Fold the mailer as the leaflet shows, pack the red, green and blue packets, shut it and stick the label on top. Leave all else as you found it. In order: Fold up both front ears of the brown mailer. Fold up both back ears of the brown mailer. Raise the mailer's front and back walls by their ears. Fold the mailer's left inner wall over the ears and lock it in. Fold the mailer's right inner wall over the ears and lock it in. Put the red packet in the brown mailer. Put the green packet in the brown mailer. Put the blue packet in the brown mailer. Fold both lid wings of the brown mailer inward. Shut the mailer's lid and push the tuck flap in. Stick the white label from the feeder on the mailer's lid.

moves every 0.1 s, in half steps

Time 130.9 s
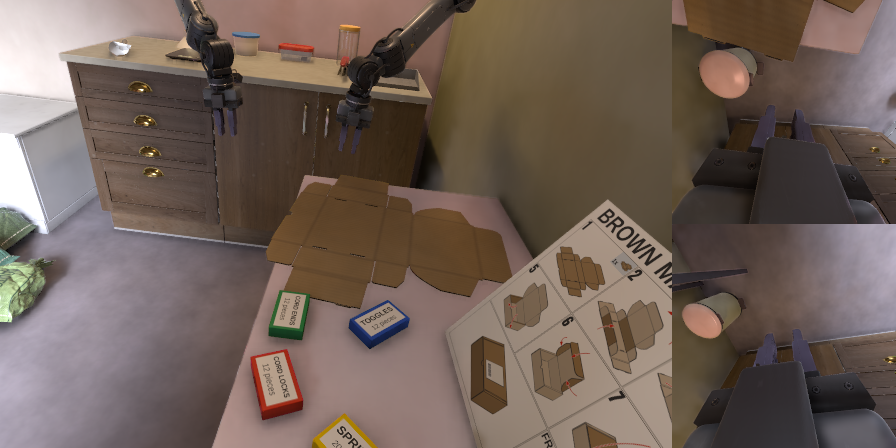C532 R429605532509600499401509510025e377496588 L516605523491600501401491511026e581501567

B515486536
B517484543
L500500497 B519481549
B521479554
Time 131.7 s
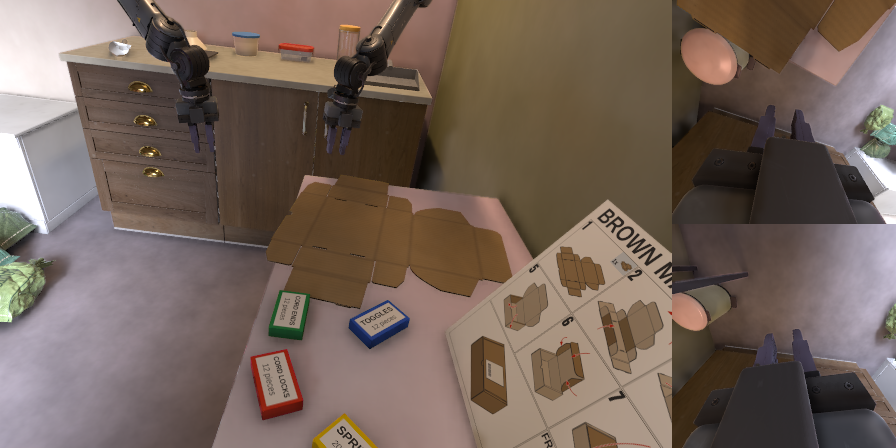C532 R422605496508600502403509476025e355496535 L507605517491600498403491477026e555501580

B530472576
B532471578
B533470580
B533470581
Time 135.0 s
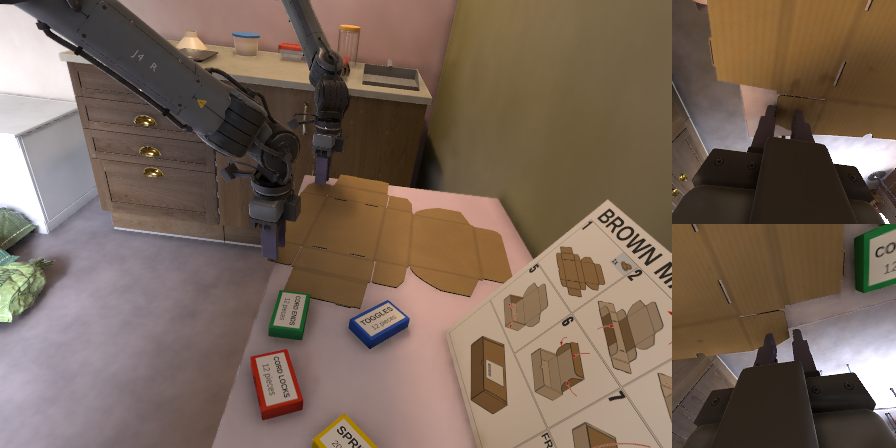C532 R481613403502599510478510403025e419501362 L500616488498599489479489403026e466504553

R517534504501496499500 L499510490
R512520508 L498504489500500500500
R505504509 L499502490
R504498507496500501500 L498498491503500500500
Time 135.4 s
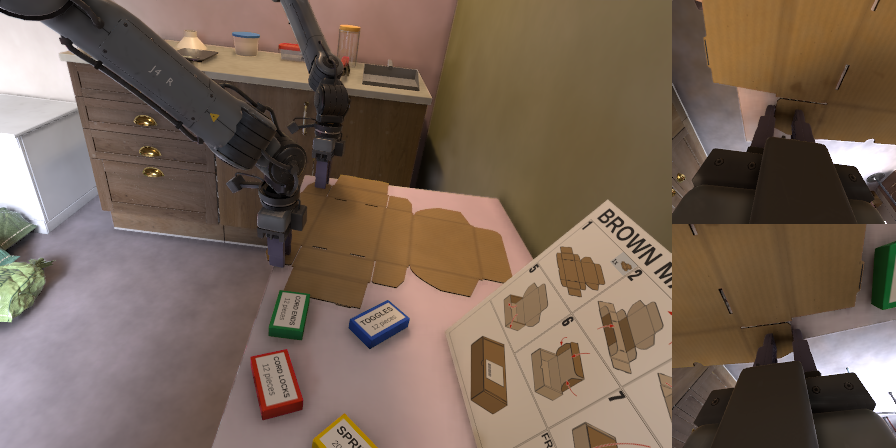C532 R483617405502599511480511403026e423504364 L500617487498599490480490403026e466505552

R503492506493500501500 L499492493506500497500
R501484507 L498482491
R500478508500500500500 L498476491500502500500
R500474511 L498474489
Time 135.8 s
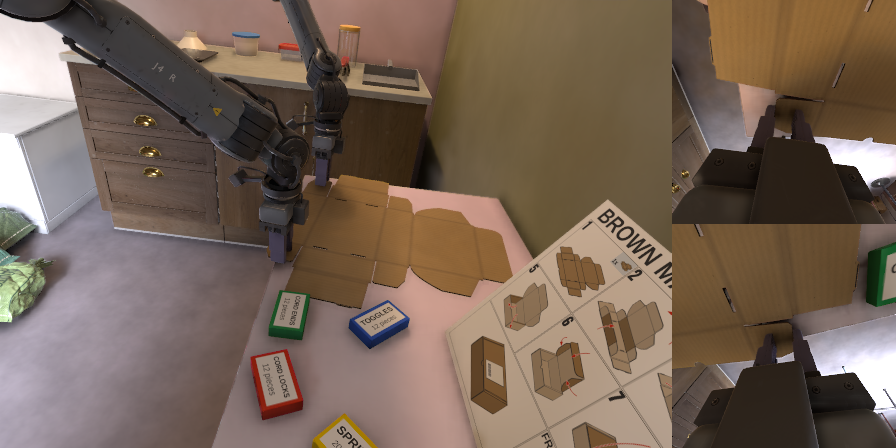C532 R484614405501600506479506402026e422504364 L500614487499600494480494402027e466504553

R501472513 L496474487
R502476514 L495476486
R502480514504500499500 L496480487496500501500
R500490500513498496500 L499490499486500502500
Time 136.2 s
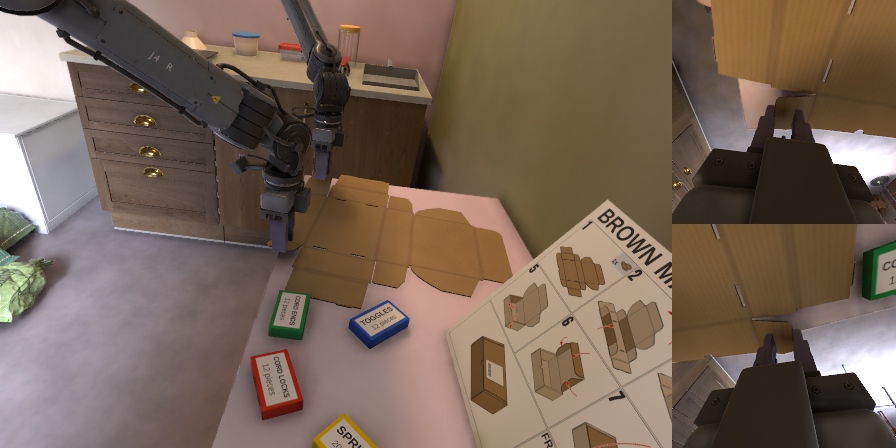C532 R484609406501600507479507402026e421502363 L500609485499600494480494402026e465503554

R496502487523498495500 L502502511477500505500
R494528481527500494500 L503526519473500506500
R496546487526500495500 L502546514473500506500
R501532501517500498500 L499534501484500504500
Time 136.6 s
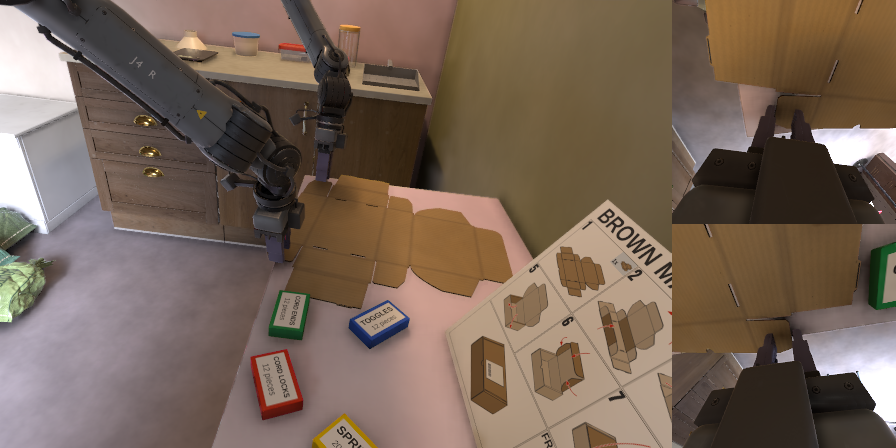C532 R483615404505597524481525405025e420502364 L500615488495597475480475405026e464502555

R504504513 L499504487
R503472519503500500500 L495472480496500501500
R503448524506500497500 L494448476493500501500
R507444540511500498500 L490444460490500501500
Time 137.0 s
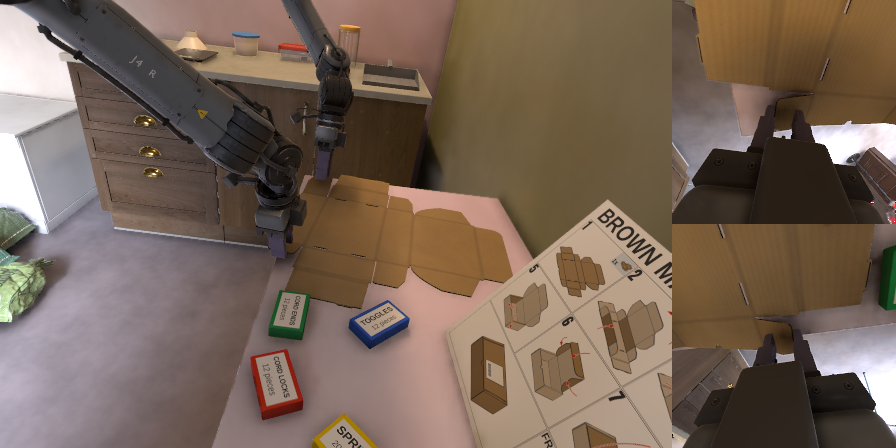C532 R484610407506596528481529406026e418501364 L500610485494596472481471406026e463501556

R508450550514500498500 L489450450486500502500
R512462554514500498500 L490462444484500504500
R512474560514500498500 L488474440487500504500e499508487
R513488564514500498500 L489488434486500502500
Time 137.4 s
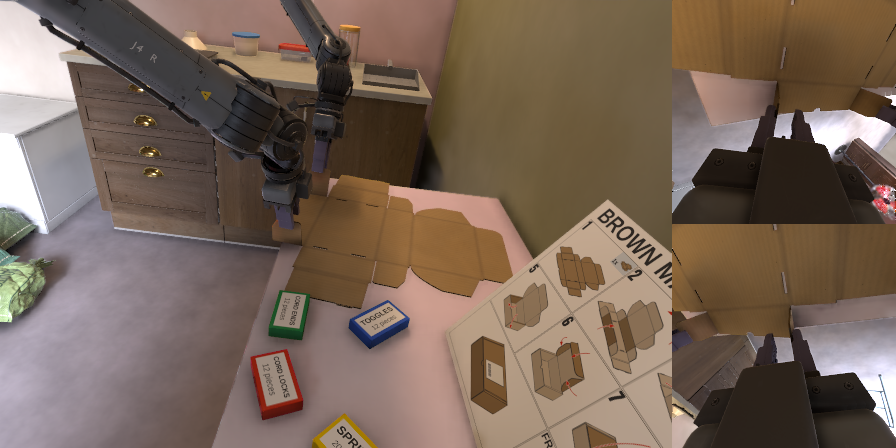C532 R486602417507593537481538409025e416501367 L498602475492593463481462409026e461502555

R514504566516500496500 L489504434486500502500
R513522561516500496500 L486520440484500504500
R510534553513500496500 L488534446484500504500
R509546543509500498500 L492546459489500502500
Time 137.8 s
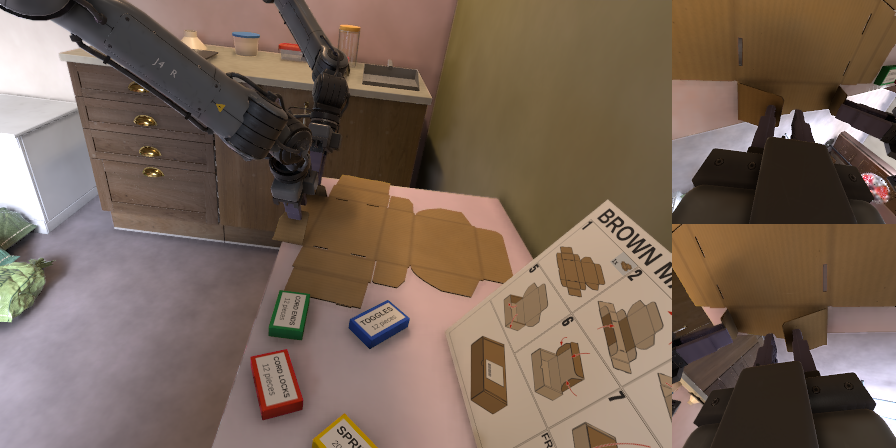C532 R489604430510588547482548414025e420505373 L495604461490588453482452414026e461506547

R506544530506500500500 L494546470
R500500500499500501500 L500500500503500500500
R493452469490500501500 L506450530511500498500
R487444444479500503500 L510442558521500497500
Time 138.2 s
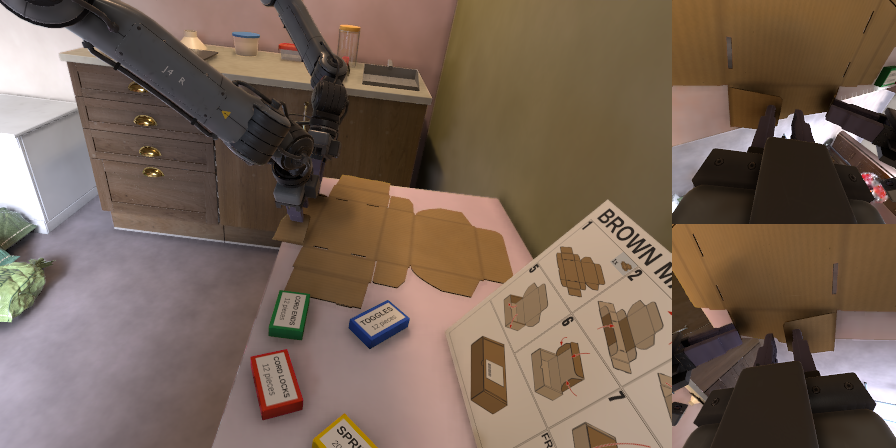C532 R489606432510588547482548414025e421505374 L495606459490588453482452414026e461507546

R489454432470500506500 L516456567530500494500
R500462435469500507500 L527464559531500493500
R515470443471500507500 L536470545529500493500
R543486447479500503500 L558486534523500495500
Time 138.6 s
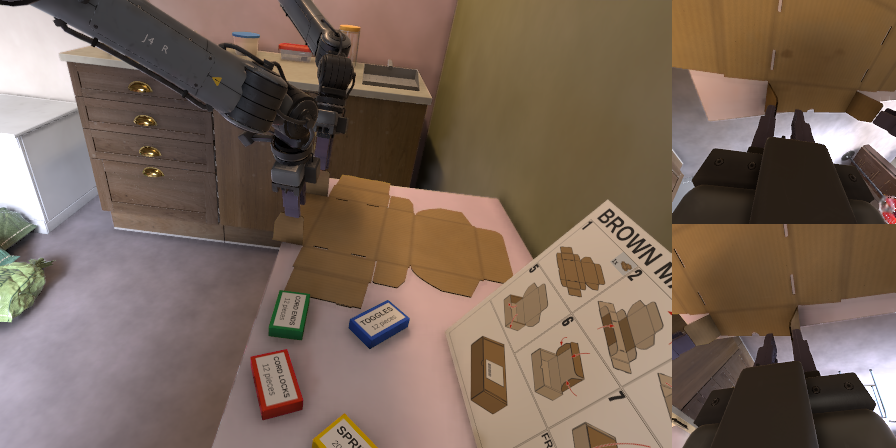C532 R489597418505596526480527406025e417502368 L500597472495596474480473406026e461503553

R566500448486500502500 L580500525514500498500
R577508445489500502500 L594506520510500499500
R579510447491500502500 L594510520510500499500
R580514451491500502500 L593516515509500498500
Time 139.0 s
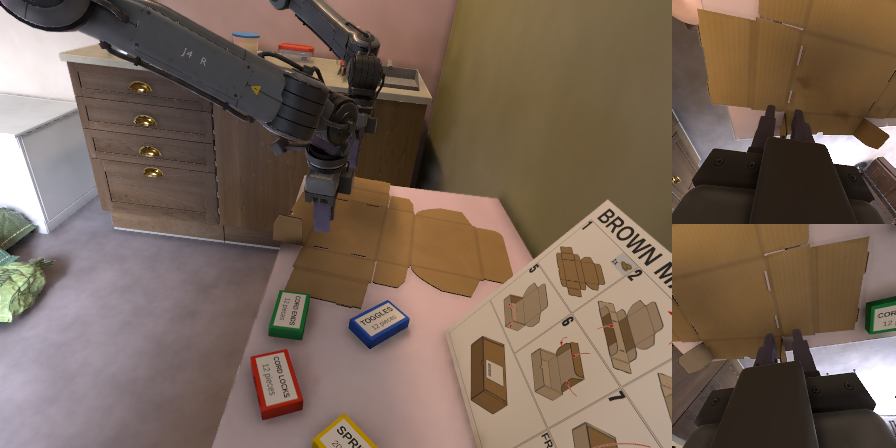C532 R505598407504598518480518404025e427508371 L519598477496598483480482404026e469509546

R581520453491500502500 L593520512509500498500
R580526457491500502500 L593524510509500498500
R581530461493500501500 L590530504507500499500
R582536462493500501500 L588536501507500499500
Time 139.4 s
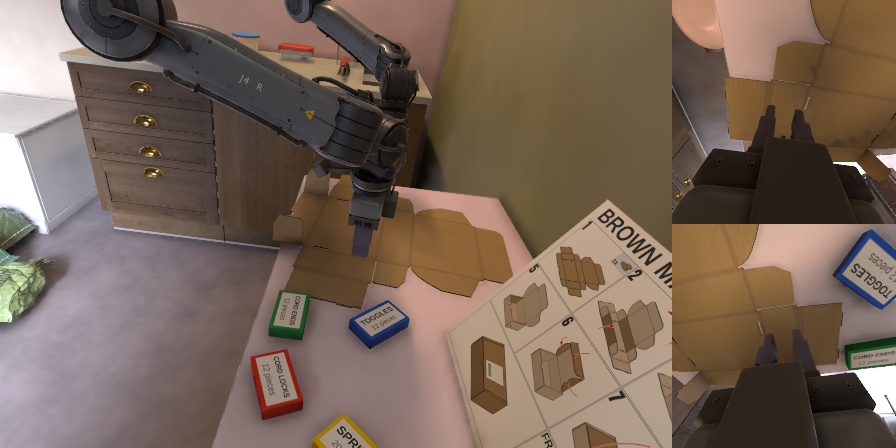C532 R520603398502599512480512403025e444514373 L537603479498599488480488403026e483513537

R576534468493500501500 L582536501507500499500e576506471
R545520481 L550520501
R513506493 L515506502
hold
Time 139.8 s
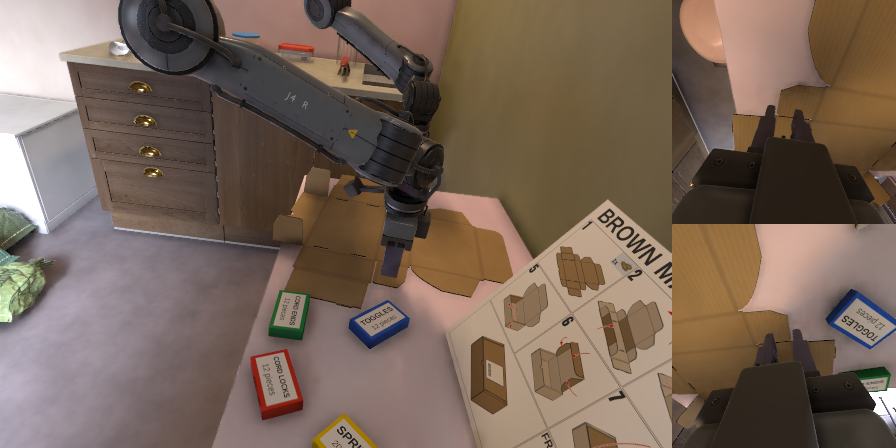C532 R533609392501600509480509402025e455516372 L551609479498600492480491402026e494514533

hold
R503500500
hold
R499510501 L499510499
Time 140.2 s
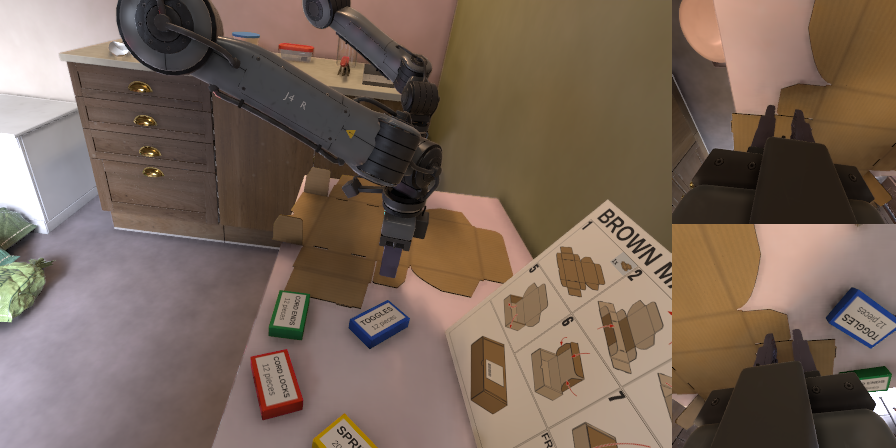C532 R533609392501600509480509402025e455516372 L551609479498600492480491402026e494514533

R501526501501500499500 L503526497497500500500
R506536503504500499500 L506536495
R506538503 L506538495497500500500
R505530506501500499500 L503530492497502500500
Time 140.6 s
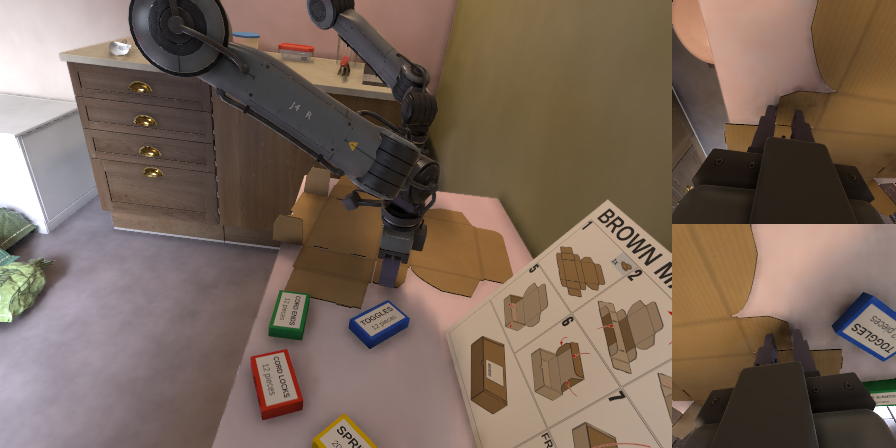C532 R534615393502599510480511403025e459516372 L552615478498600490480490403026e497514531

R502514511501500499500 L500512489
R501500513499502501500 L498500489503500500500
R500494508493500501500 L497494494507500499500
R500486508494500500500 L497486494
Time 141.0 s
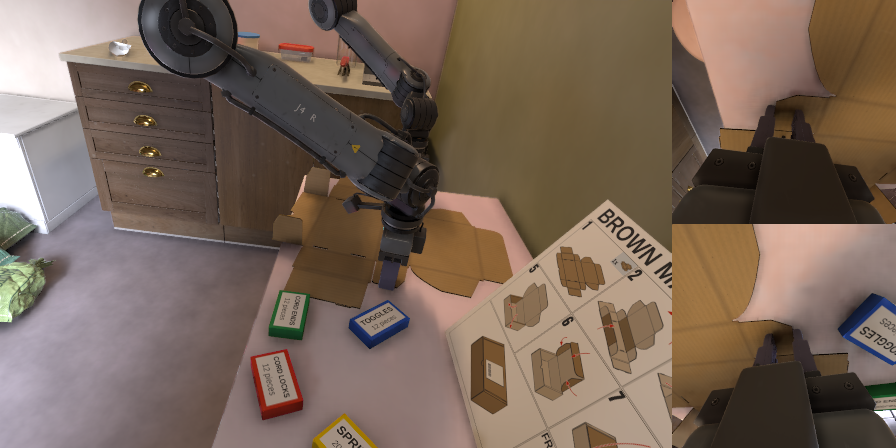C532 R534617394502600509479509403026e460516372 L552617476498600492479491403027e498515529

R501480507 L498480491501500499500
R502476509 L499476490
R504474513 L498474489
R504476516 L496476487
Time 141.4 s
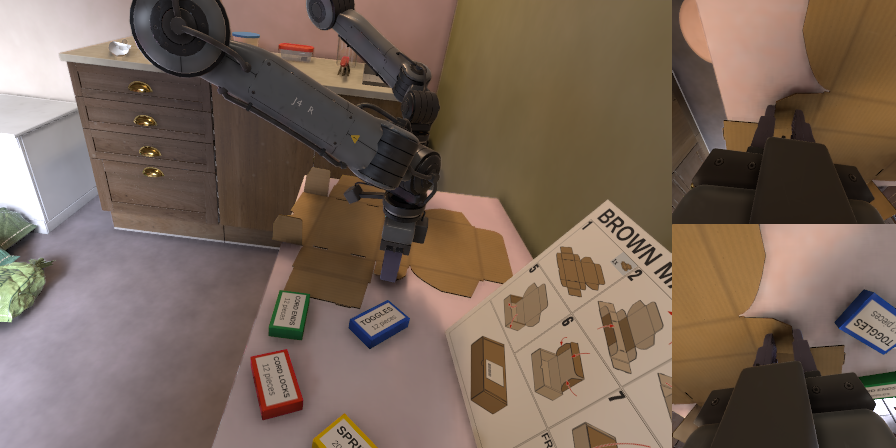C532 R534612395502600506479506403026e458516372 L552612476499600494479494402027e496515530

R504478516 L495478486
R501484507507498499500 L499486493491500502500
R497494494519498497500e491500502 L501496507480500505500
R495516483526500495500 L502514517473500506500
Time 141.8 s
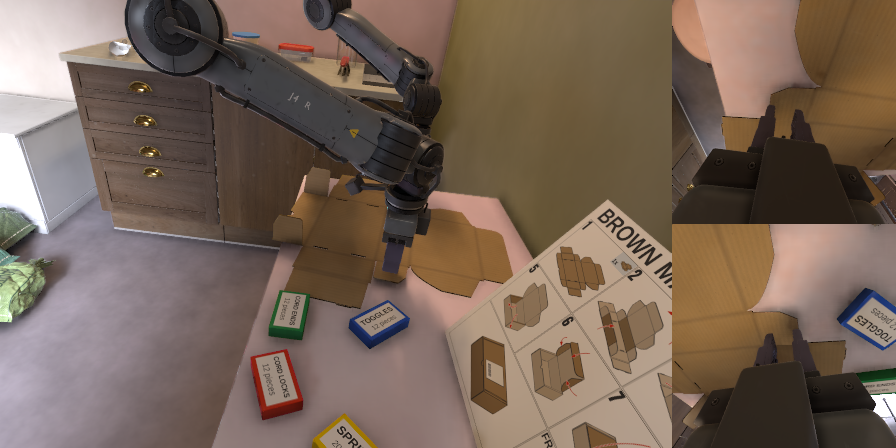C532 R535609395503599512480513403025e456516373 L552609475497599487479487403026e494515531

R495542480527500494500 L502540520473500506500
R499542493523500495500 L502542509480500505500
R501518507 L502520493490500501500
R505488517 L497488481
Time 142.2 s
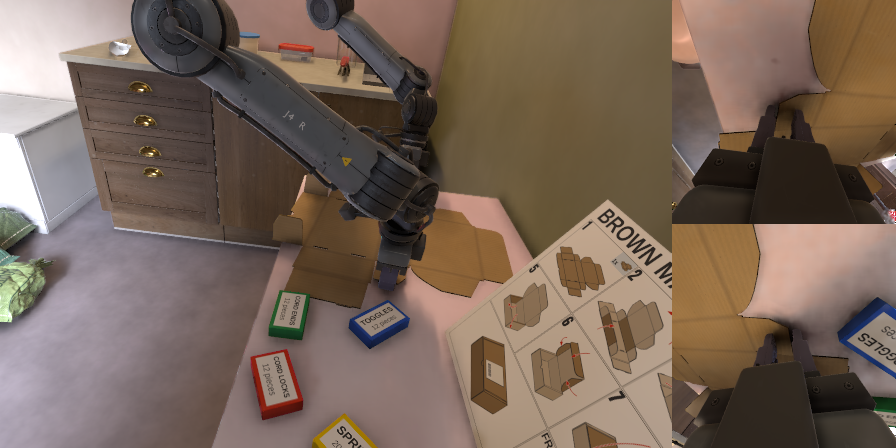C532 R534616394506596527480528406025e459516373 L552616477494596473480472406026e496515530

R503460521504500499500 L494458479496500501500
R506444533509500498500 L493444469491500502500
R509446546511500498500 L489446456489500502500
R509456551514500498500 L488456449487500504500
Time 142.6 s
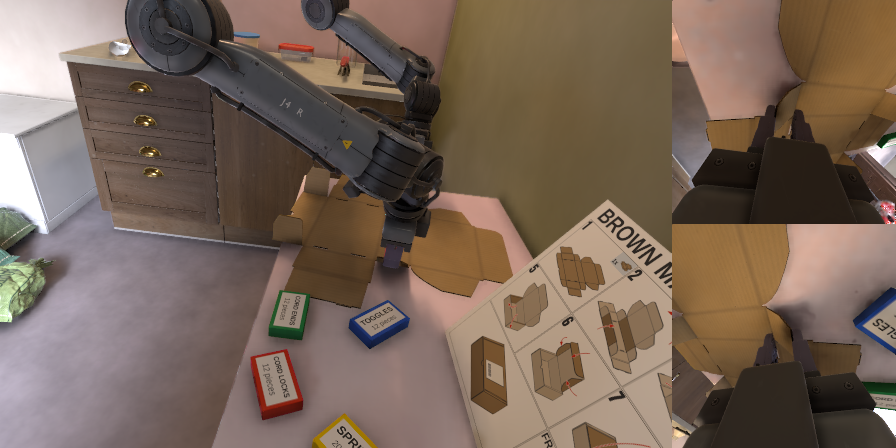C532 R535606400507595532480532407025e456517377 L551606471493595469480468407026e493515530

R512468557514500498500 L487468441484500504500
R513482561514500498500 L486482437486500502500
R514496566516500496500 L487496436486500502500
R513512564516500496500 L487512436484500504500
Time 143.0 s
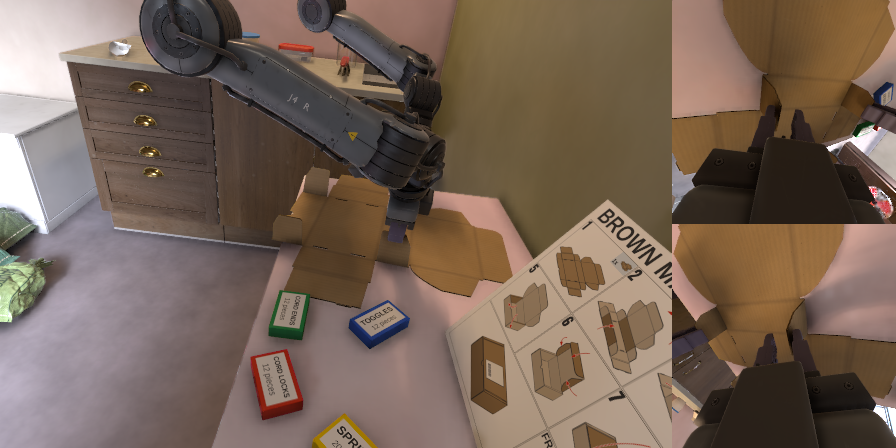C532 R538601411509591541481541411025e458518383 L548601459492591460481459411026e491516525

R512528557513500496500 L488528443484500504500
R509542549511500498500 L488542451489500502500
R507552537509500498500 L492552461493500501500
R504524513501500499500 L498524486499500501500
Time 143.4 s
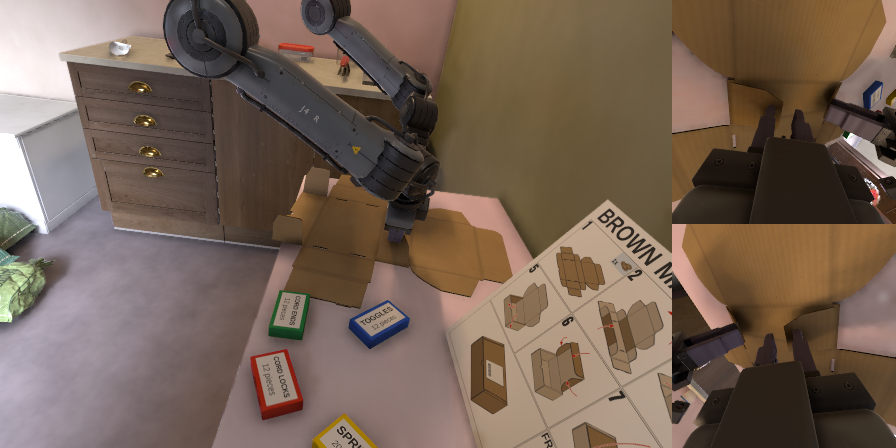C532 R541610424511586550482551416025e463518386 L545610446489586451482449416026e495517517

R497470479491500502500 L506470521507500499500
R491448454484500509500 L508442544517500495500
R490464444477498516500 L506448551527500494500
R494486443475494523500 L505462547534500493500
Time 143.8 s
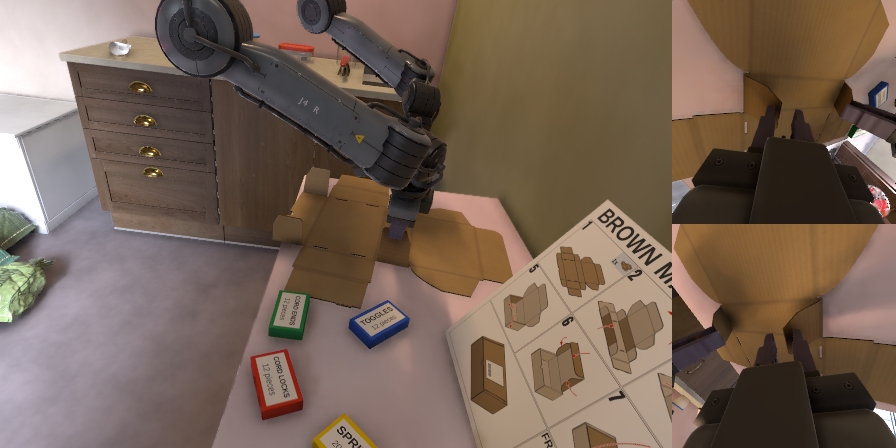C532 R539603417505592540480540411025e461518384 L546601453492592461481460410026e491517522

R498498448476494527500 L502470544534500490500
R499508457482494530500 L490478536528498486500
R498514472489492532500 L473486533518498481500
R499518484496490534500 L455492525508498473500e472474596
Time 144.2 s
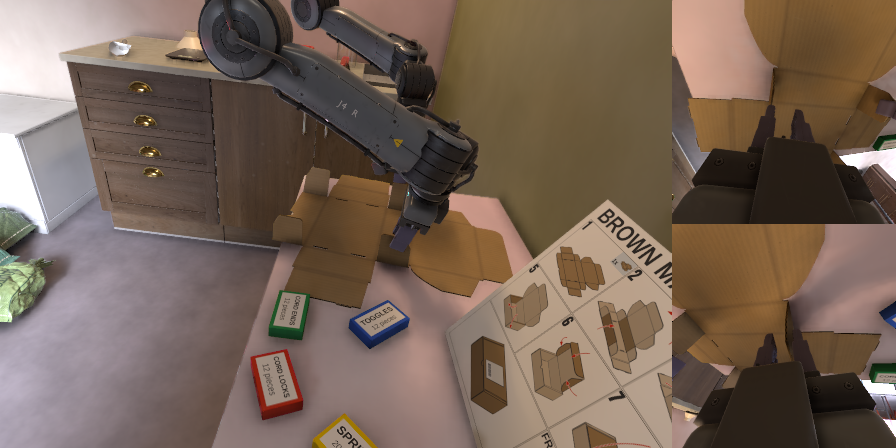C532 R539604407482595527478523405025e475517385 L544596462503598481479482404026e486515531

R502520493500490535500 L445496517501496469500e491458617
R503520497501492534500 L440498514496498469500e504454605
R503520497501492531500e602460499 L441500513493498469500e507460578
R500518497502492528500e592456503 L441500516494496467500
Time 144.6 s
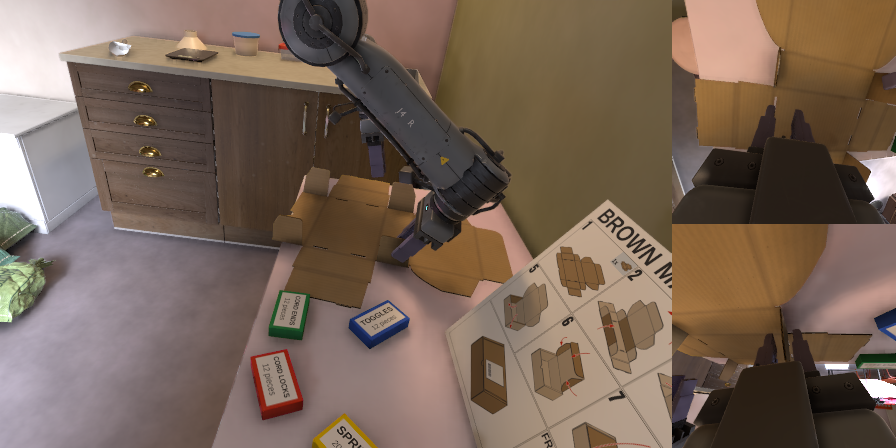C532 R539609406457587526479519404025e499509384 L532596465525594479477485404026e485507552

R497510500501496518500e557470502 L441500519497496467500
L440500517496496466500
L436500518494496464500
L434500520496496463500
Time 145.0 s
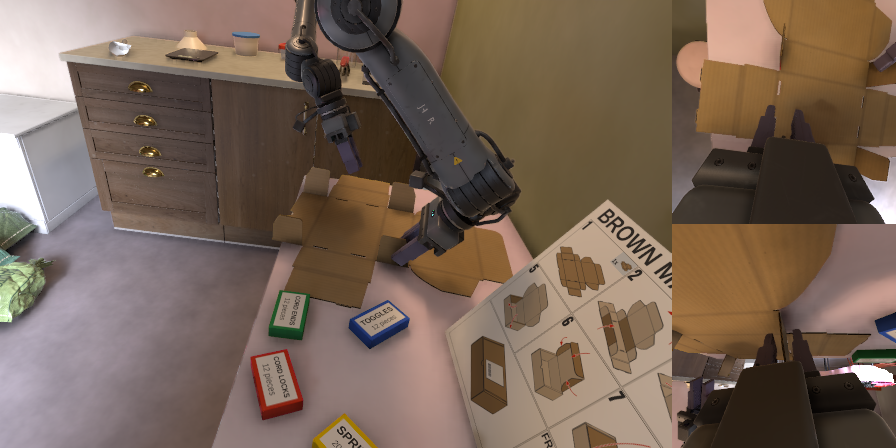C532 R539610406450583526479517404025e506505385 L518596469548584477475488404026e480505555

L437500517496496463500
L438500516496494463500
L447510513494494467500
L457524509491494473500
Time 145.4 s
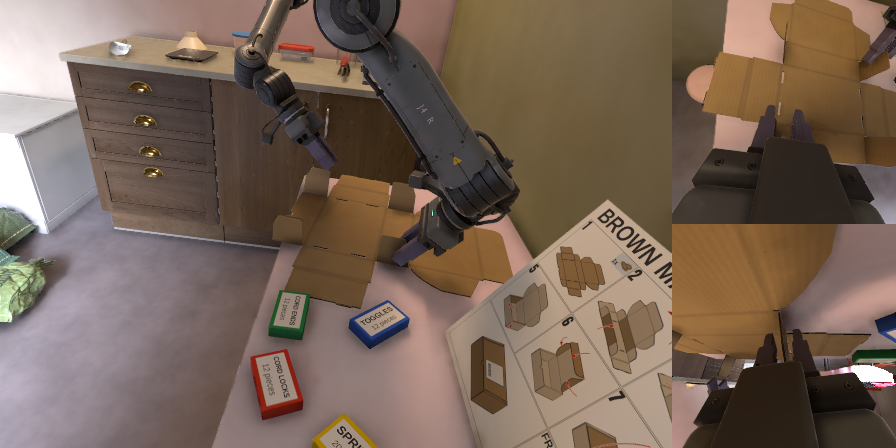C532 R539610406450583526479517404025e506505385 L504596473570568476476491403026e467507549

L476540506490494480500
L487556504485494487500
L494564503484494488500
L496562501485494489500
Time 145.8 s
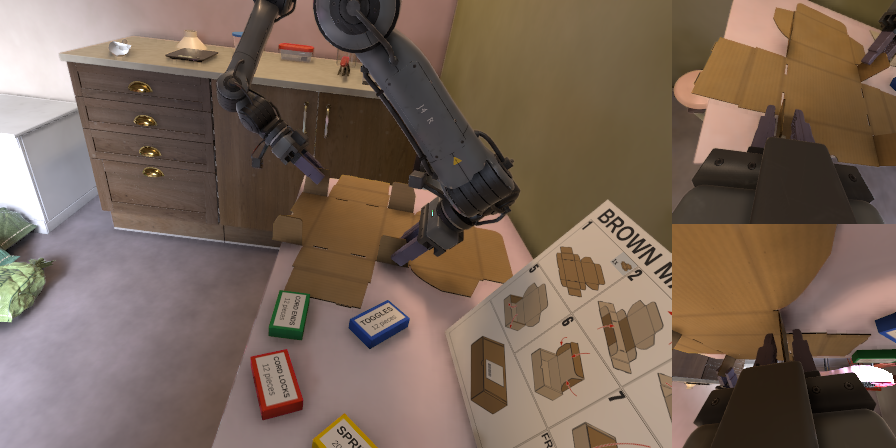C532 R539610406450583526479517404025e506506385 L501608474579555473478483404026e460511535

R499500499 L496540501490496495500
L497516503
L501504507500500500500
R499500501500500500474 L501502501500500500474
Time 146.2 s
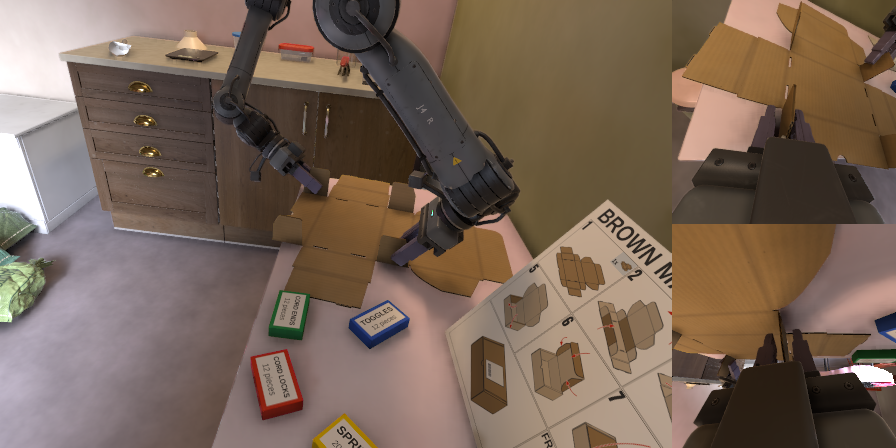C532 R539610406450583526479517404025e506506385 L500613474581552471479479404026e458512526

R499500499
hold
hold
hold
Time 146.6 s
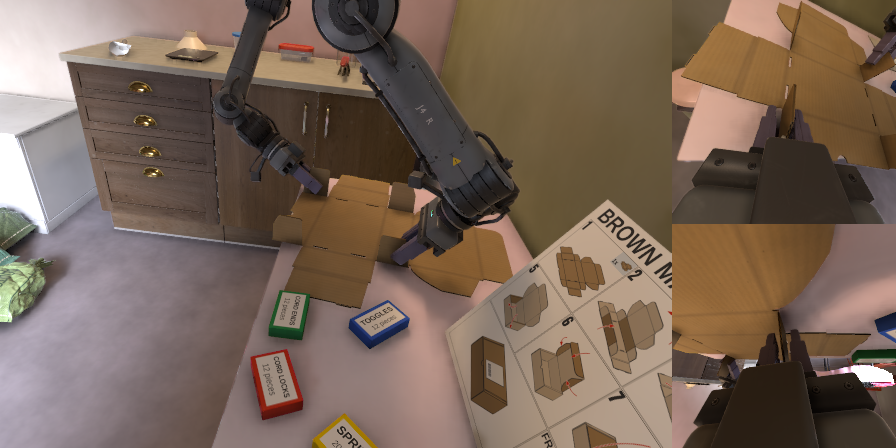C532 R539610406450583526479517404013e506506384 L500613474581552471480479404016e458512526

hold
hold
hold
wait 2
R497498500498500486500e461522495 L506496500503500519500e525494553
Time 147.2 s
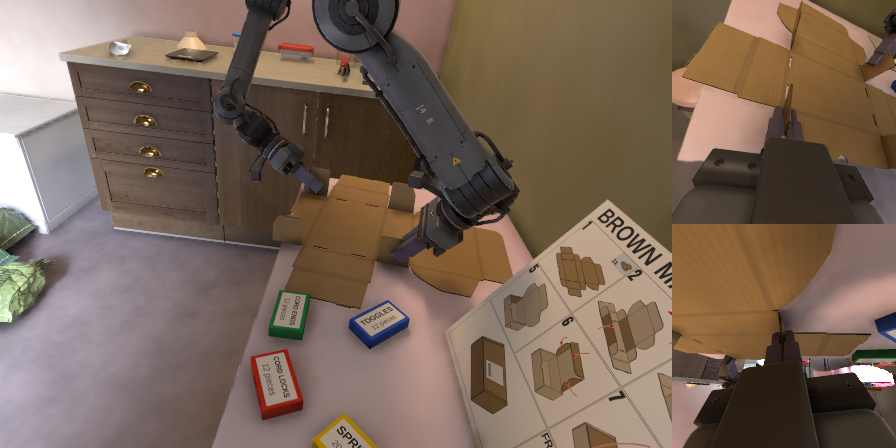C532 R539610406450583526479517404006e506506384 L500613474581552471480479404006e458512526

R493494501493500471500 L508494500508500536500
R487492504493500466500 L508494503509500543500
R483492502492500461500 L506494497511500550500
R484492501489500456500 L510492493512500554500e554482567
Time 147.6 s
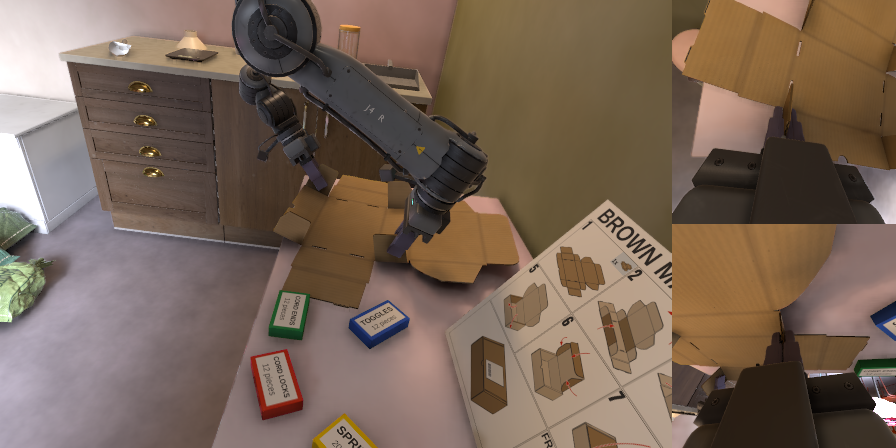C532 R537608406472594520483516403006e483515383 L502612474560576476485481403006e467508545

R483492505488502454500 L514494495515500557500
R481492509486502453500 L516494494515500557500
R481494512488502454500 L517496492515500552500
R481496512490502460500 L519498491515502549500e495508483
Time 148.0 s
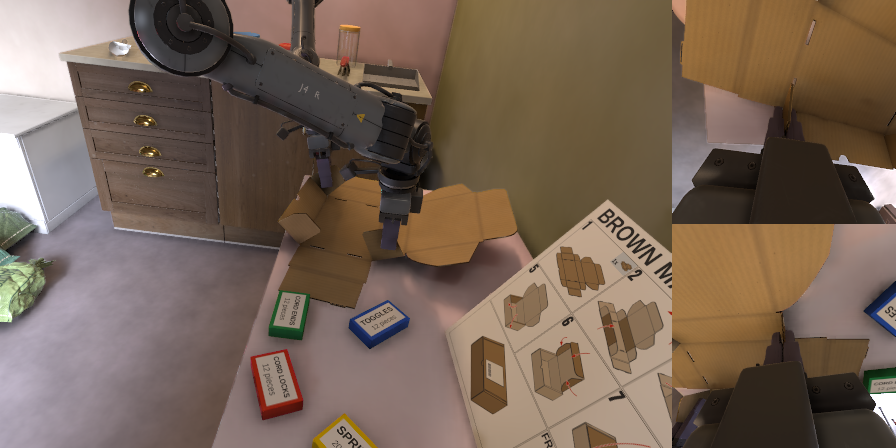C532 R534606407510599507486508401006e458515368 L504610473518598487489489401006e477506553

R480500510492504464500 L520500492512500546500e458522449
R478504512490504466500 L519502494512498543500e451532417
R477508513490502466500 L517504492512500543500
R475512515489504464500 L520506495514500547500
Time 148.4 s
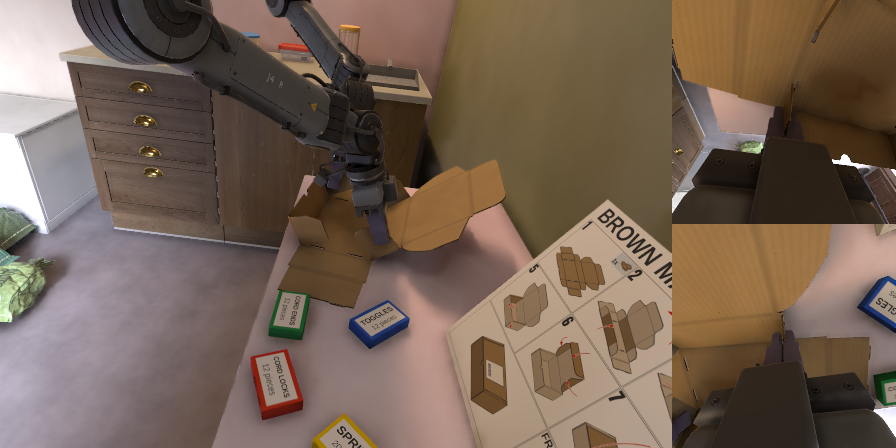C532 R531604408538593496482503402006e455510354 L508610473482598498488496401006e469512537

R474516513489504461500 L519506497513498553500
R475520512489504458500 L514508495515496554500
R477522510489502456500 L507508490512498551500
R483524508489500456500 L502504490506500533500
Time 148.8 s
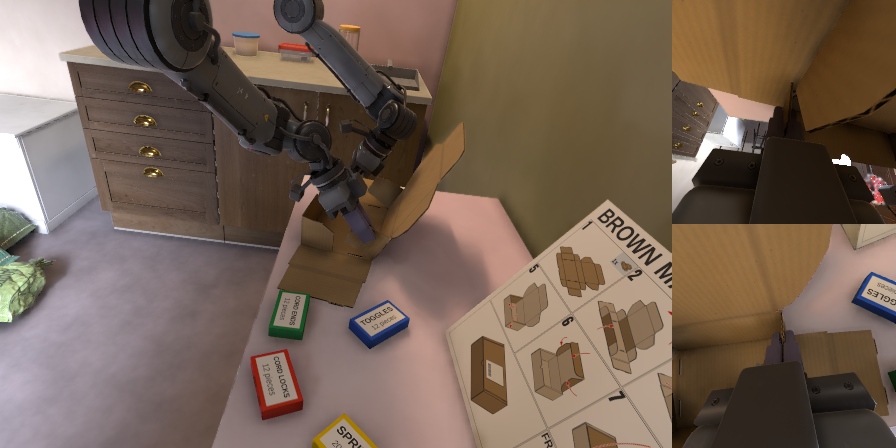C532 R525605410564575486478500402006e454512360 L511612472446584506488500401006e479517504

R490522504491498457500
R494522503492498461500
R496522501494500470500
R503518500496500484500
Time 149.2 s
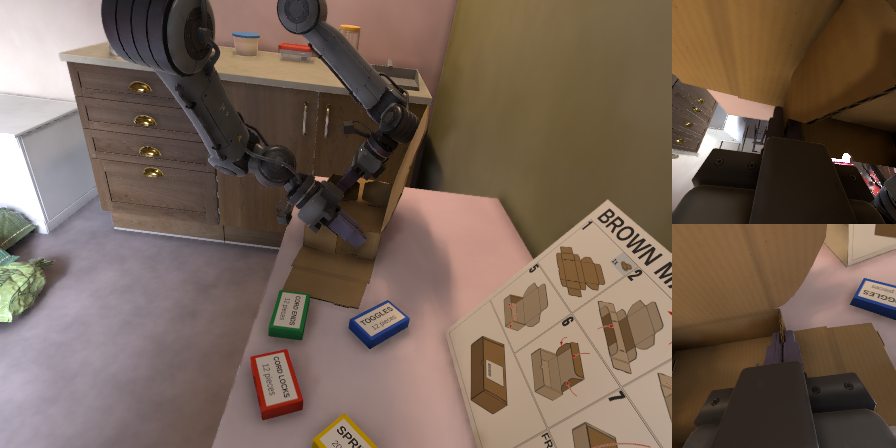C532 R522607411581556482478501402006e451516375 L511612472445583506489500401006e482517502

hold
hold
L501496499501498501518
L503494497
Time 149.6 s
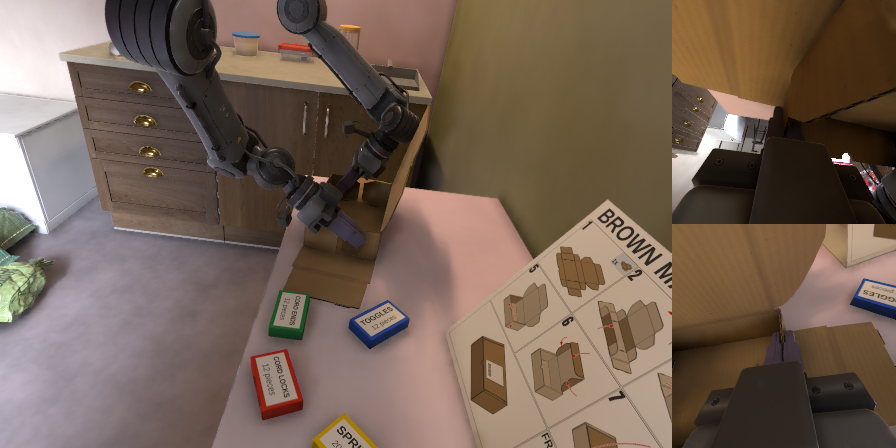C532 R522608411582554482478501402006e451516377 L511611471445583506489501401006e481517502

hold
hold
hold
L501496504499502499500
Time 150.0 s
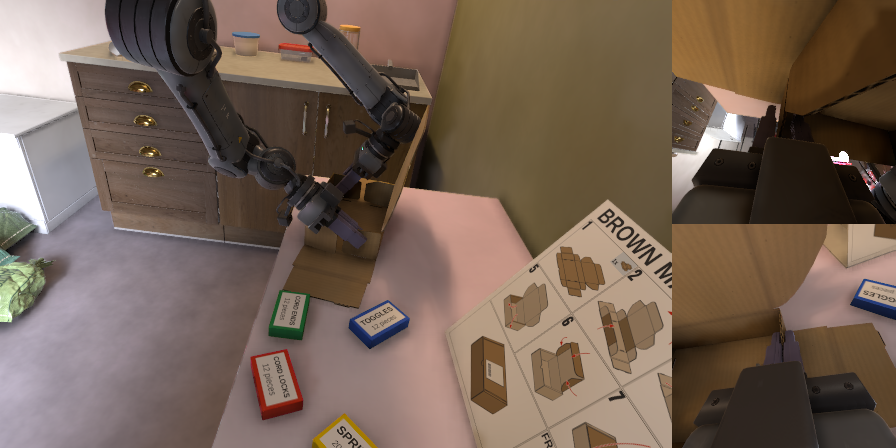C532 R522608411582554482478501402006e451516377 L511611471445583506490501401024e481517502

L503484503498504486500
L504470502496506471500
L501462501496506466500
L504460502494506464500
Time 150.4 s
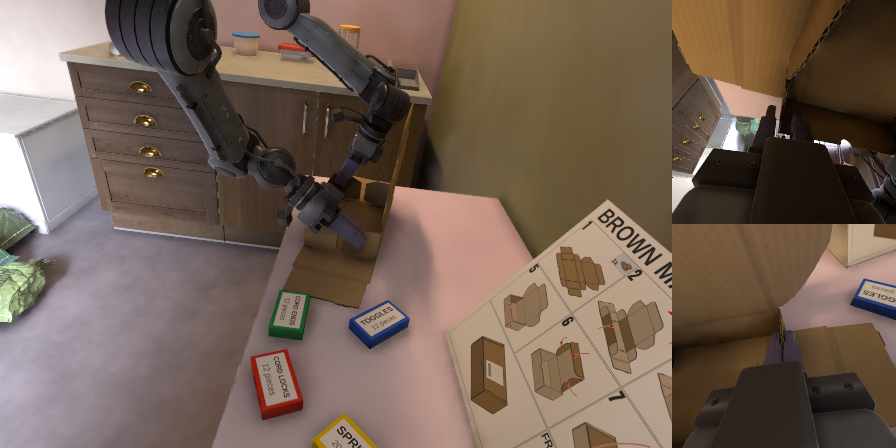C532 R522608411582554482478501402006e451516377 L512604471464593506485500401024e471517509

L506460500494508464500
L504462502493508466500
L505466506490506468500
L508474512483504472476
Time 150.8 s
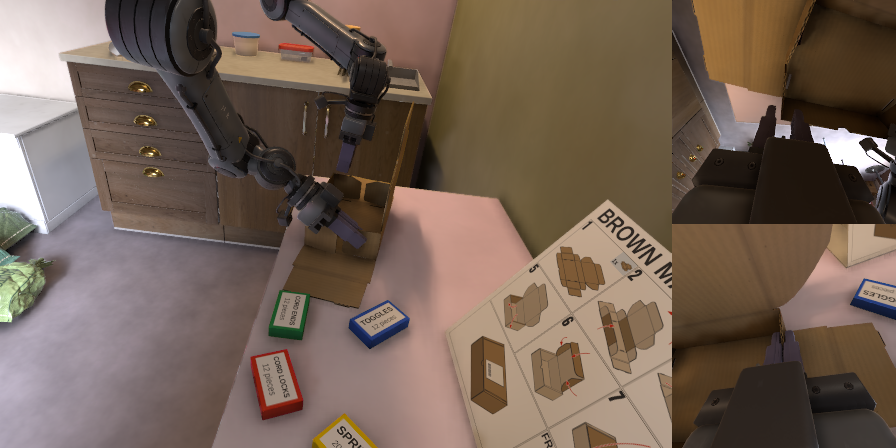C532 R522608411582554482478501402006e451516377 L513596471489599500480498402024e467514531

L512484522475500479500e525464616
L517492530470498485500
R506510497504498499500 L521496535467500484500
R504510496509498498500e509500486 L521498535465500486500
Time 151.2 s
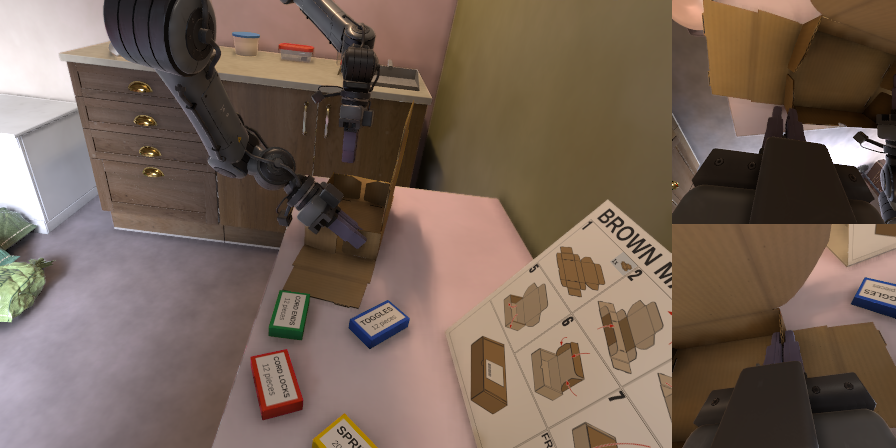C532 R522608411582555483478503402006e451516376 L516594478501597477478478405002e471505554

R503510494511498498500e509498483 L523498534465498486500
R505510493511498498500 L523496534467498484500
R505510493511498498500 L520498536467498484500
R506510495511498498500 L521498538465498486500
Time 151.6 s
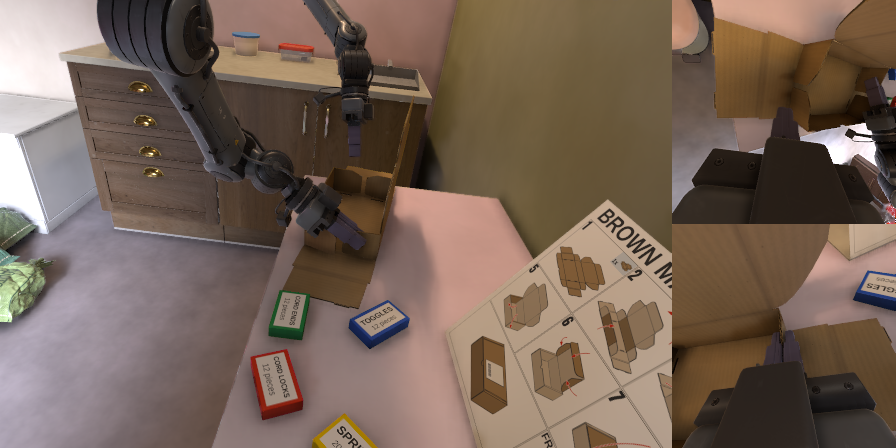C532 R522608410583554488479512403006e451515372 L520594485512588453476457413000e469495567

R504510496 L524500538467498487500
L526502544471500489500
L535510552475500493500
L540520564479500498500
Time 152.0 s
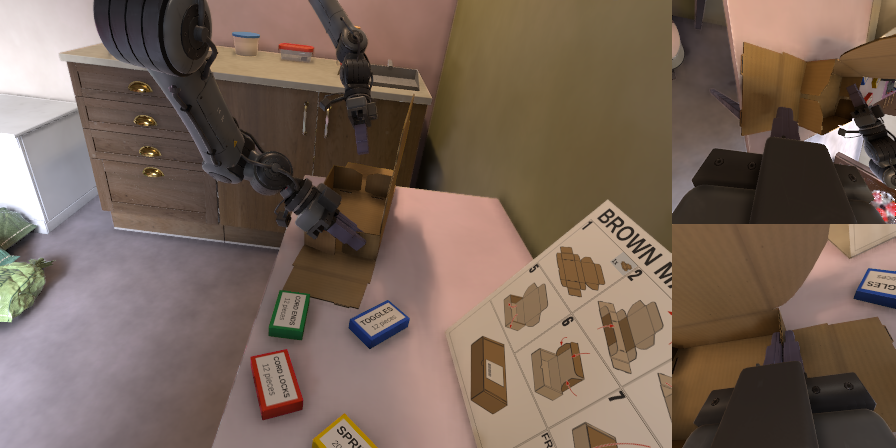C532 R522608410583554489479513403006e451515371 L526595494517576438473443423000e470490572

L546526571483502502500
L545536570487504504500
L534562542491502502500
L515578508
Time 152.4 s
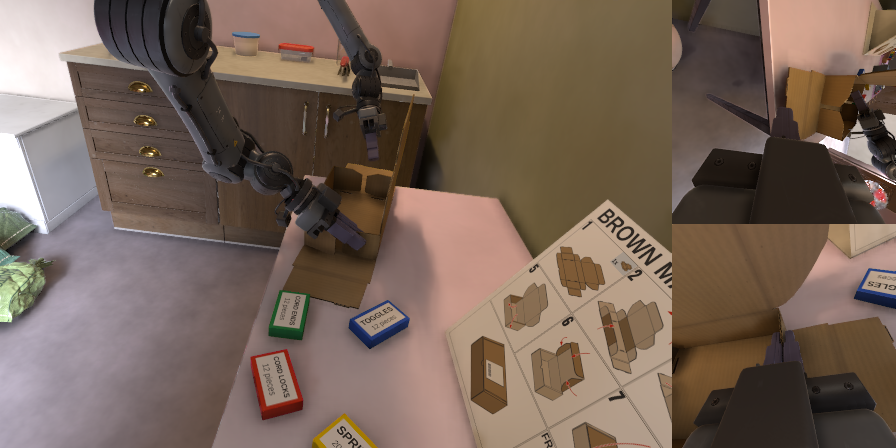C532 R522608410583554489479513403006e451515371 L535606507515569429473434430000e481495569

R506510497501500499500 L501556472
L495518453
R506510500496498501500 L495482453501500499500
R507510502490498501500 L498456459500498494500
